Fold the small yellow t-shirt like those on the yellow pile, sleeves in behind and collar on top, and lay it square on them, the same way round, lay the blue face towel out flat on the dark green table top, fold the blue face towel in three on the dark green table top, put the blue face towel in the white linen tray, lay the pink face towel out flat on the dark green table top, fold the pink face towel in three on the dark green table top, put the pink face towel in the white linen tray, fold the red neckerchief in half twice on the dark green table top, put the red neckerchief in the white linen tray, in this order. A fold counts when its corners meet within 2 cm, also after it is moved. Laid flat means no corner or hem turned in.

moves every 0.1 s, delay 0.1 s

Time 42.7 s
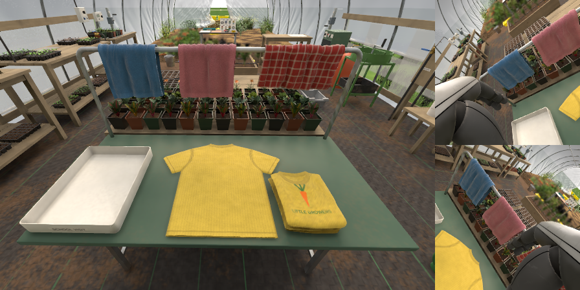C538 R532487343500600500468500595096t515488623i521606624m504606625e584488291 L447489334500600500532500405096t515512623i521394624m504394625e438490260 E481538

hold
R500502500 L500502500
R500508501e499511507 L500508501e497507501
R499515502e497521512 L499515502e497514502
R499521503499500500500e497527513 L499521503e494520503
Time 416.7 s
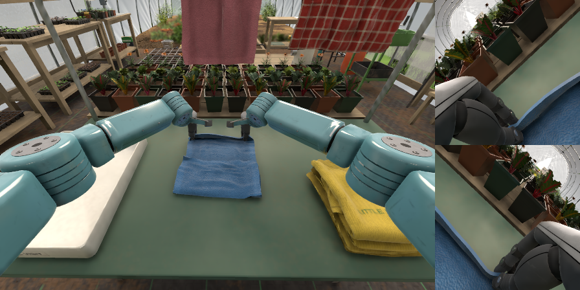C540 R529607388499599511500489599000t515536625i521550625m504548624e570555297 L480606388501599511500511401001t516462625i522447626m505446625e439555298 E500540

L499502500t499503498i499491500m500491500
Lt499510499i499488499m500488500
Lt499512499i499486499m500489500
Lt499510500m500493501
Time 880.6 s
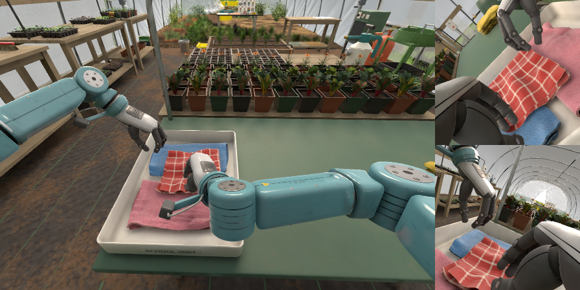C540 R485594324458586530500467595013t515533624i521561626m504561625e578567293 L452593355502600504400502500016t515469624i522438625m504438625e407549289 E500540

L490497495
L493497496
L495498497
L497499498
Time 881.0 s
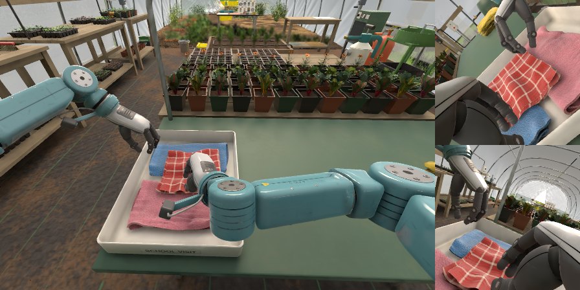C540 R485594324458586530500467594013t515533624i521561626m504561625e578567293 L448592352502600504400502500016t515469624i522438625m504438625e403549287 E500540

hold
hold
hold
R502498502499496499500
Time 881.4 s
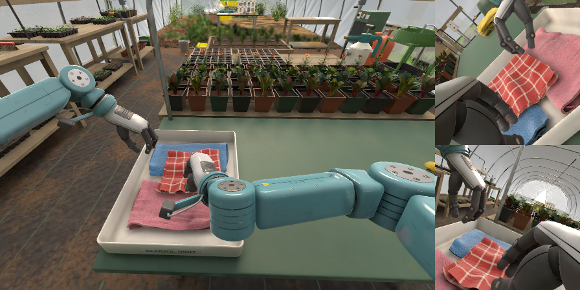C540 R485594324458586530500467595013t515533624i521561626m504561625e578567293 L447592352502600503400502500016t515469624i522438625m504438625e402548286 E500540

R506496504499492497500
R510495506498488496500
R511494508498485495500
R512493509498484494500e524476498
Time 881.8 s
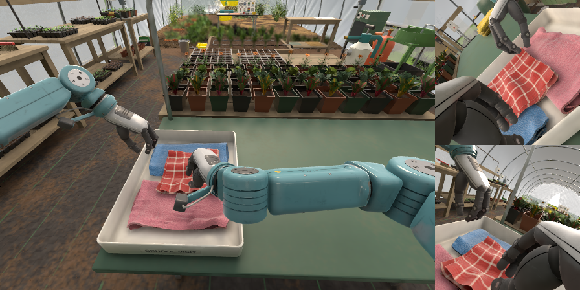C540 R488592325459588522486470594013t515533624i521561626m504561625e583563293 L447592352502600503400502500016t515469624i522438625m504438625e402548286 E500540

R513493510497484493500
R514494510497483494500
R514496510498483494500
R513497510499484494500
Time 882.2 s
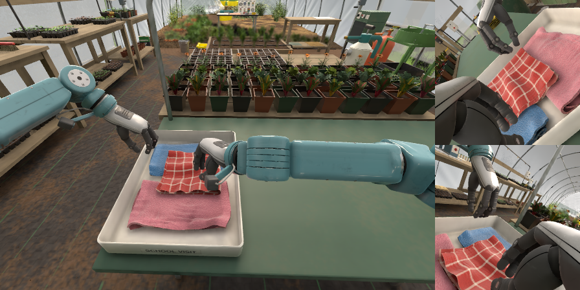C540 R493590329464593509460476588013t515533624i521561626m504561625e593554292 L447592352502600503400502500016t515469624i522438625m504438625e402549286 E500540

R512497510500484494500 L500500500500500499500
R513497510501484494500
R513498511501484494500
R513498512501483495500
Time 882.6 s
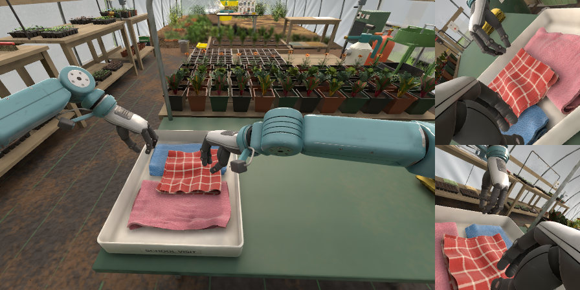C540 R499589333471596502439480576013t515533624i521561626m504561625e597546291 L448592352503600503400503500016t515469624i522438625m504438625e402549286 E500540

R513498512501483494500e500487500
R513499511502483494500e498491501
R511499510502483494500
R510499510502483494500
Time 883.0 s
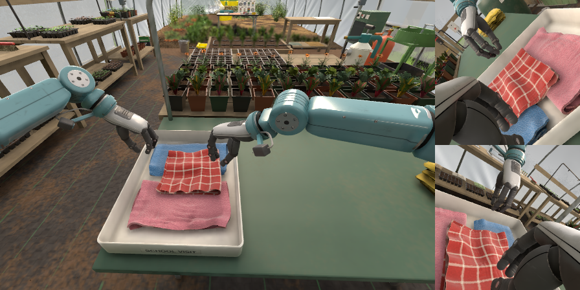C540 R505589338479598498420484558013t515533624i521561626m504561625e598541290 L447592352503600504400503500016t515469624i522438625m504438625e402549286 E500540

R509500510502483495500
R509501510502483495500
R509501510503483495500
R508501509503483496500
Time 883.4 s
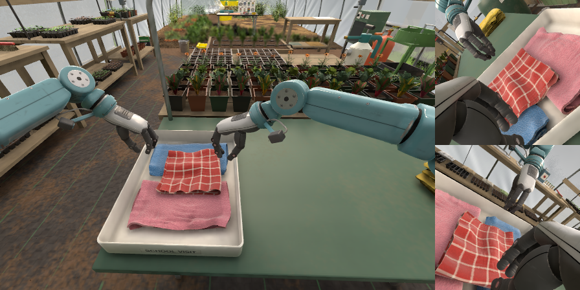C540 R509588342487599496407489536013t515533624i521561626m504561625e595544292 L447592352503600503400503500016t515469624i522438625m504438625e402549286 E500540

R508502509503483496500
R507502509503484496500
R505502507503486496500
R503502505503489497500
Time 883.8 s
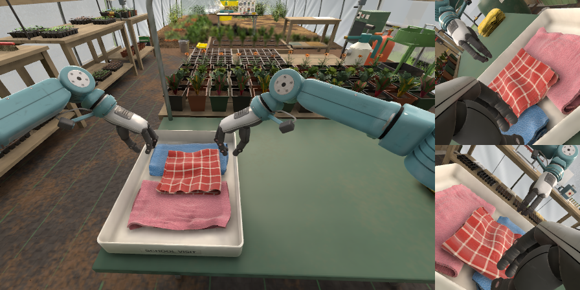C540 R513589346493600498401494513013t515533624i521561626m504561625e589546294 L447592352503600503400503500016t515469624i522438625m504438625e402549286 E500540

R502501504502492498500
hold
hold
hold
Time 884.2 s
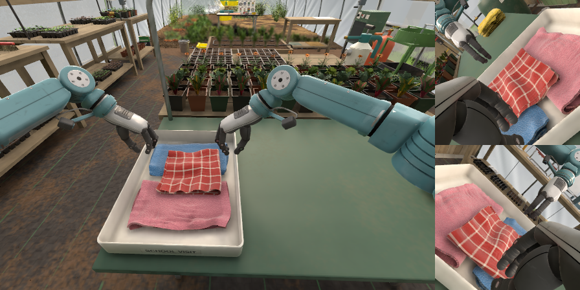C540 R514590348496600500400496503013t515533624i521561626m504561625e585546296 L448592352503600503400503500016t515469624i522438625m504438625e402549286 E500540

L501499500500496501500t501505500i500494500m500494500
L501499500499492501500t501511500i500489500m500489500
L501498501499487500500t500511500i500489500m500489500
L502498501499484500500
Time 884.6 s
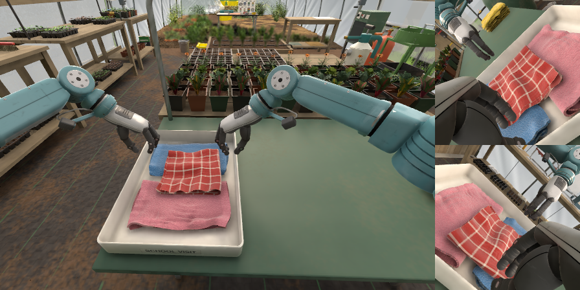C540 R513589348496600500400496503013t515533624i521561626m504561625e585546296 L448592352502600503400502492030t515476625i522430625m504430625e401549286 E500540

L503499500499483501500
L503499500499483501500
L503499501500483501500e490494492
L503499501500483501500
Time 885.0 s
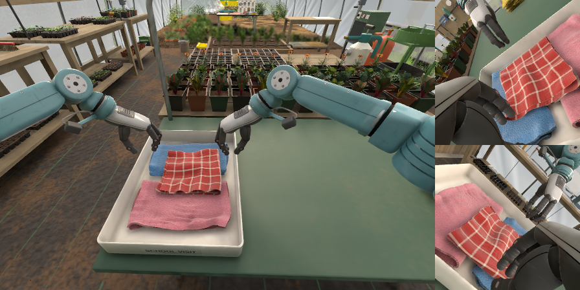C540 R513589348496600500400496503013t515533624i521561626m504561625e585546296 L449591352500600502406501467040t515480624i522426625m504426625e396548282 E500540

L502500501499483501500
L502501501499483500500
L503501501499482500500
L503501501498482501500
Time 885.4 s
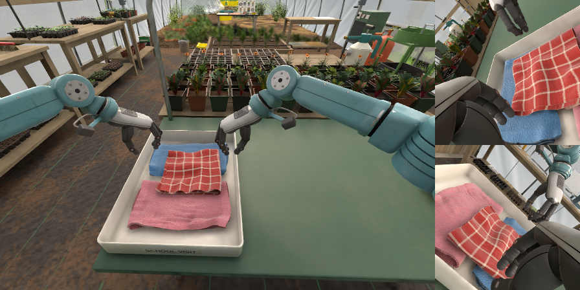C540 R514590348496600500400496503013t515533624i521561626m504561625e585546296 L450591353499600501417499444040t515480624i522426625m504426625e393546280 E500540

L503501501498483501500
L503502501498483501500e500492501
L502503501498483501500
L502503501498483501500
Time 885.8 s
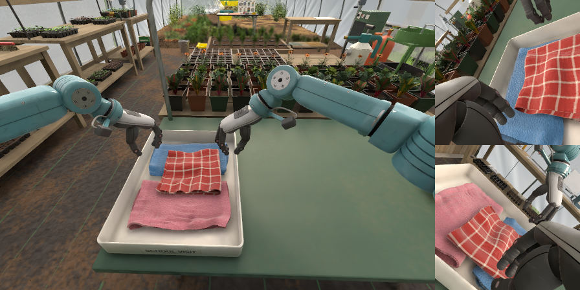C540 R513589347496600500400496503013t515533624i521561626m504561625e585546296 L451592353497600497434496425040t515480624i522426625m504426625e393543279 E500540

L503503501498483501500
L503504501499483501500
L503504501499482501500
L502505501498482501500
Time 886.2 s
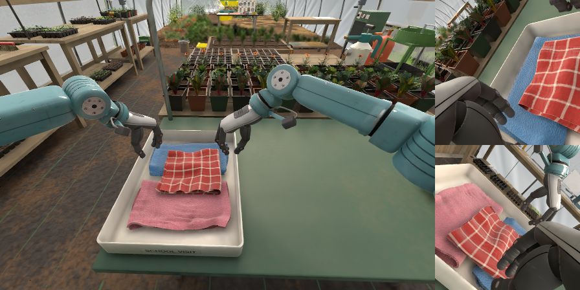C540 R513589347496600500400496503013t515533624i521561626m504561625e585546296 L452593353497600494455493411040t515480624i522426625m504426625e394542280 E500540

L502506502498483500500
L503507502498483500500
L502508502498483501500e508498506
L502508501499483501500e508498506
